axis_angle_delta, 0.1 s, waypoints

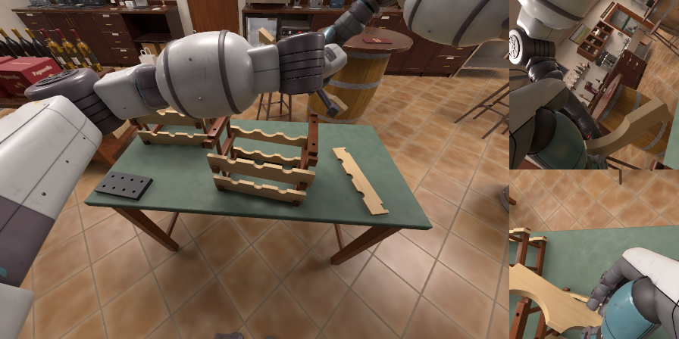R 802 -99 378, -55 64 -54, 70 -1 -72, 22, tips 21 35 153, 29 77 154, 6 77 154. L 754 -135 359, 66 0 -75, -58 64 -51, 18, tips 22 -37 153, 30 -77 155, 6 -74 155. Base. Head 5 50. Camera 211 6 592, 64 5 -77, 8 -100 0

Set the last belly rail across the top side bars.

right position: 0.0 0.0 0.0; rotation: 0.08 -0.54 0.84 0.8; gripper: 0.9; thumb: 0.3 2.9 -0.9; index: 0.0 -1.6 -0.6; middle: 0.0 -0.9 -0.4
left position: 0.4 0.1 -0.5; rotation: -0.55 -0.83 -0.06 0.1; gripper: 0.8; thumb: -0.1 -0.7 0.0; index: 0.0 0.8 0.0; middle: 0.0 0.1 -0.1
base: 0.0 0.0 0.0
head: -0.8 -0.6
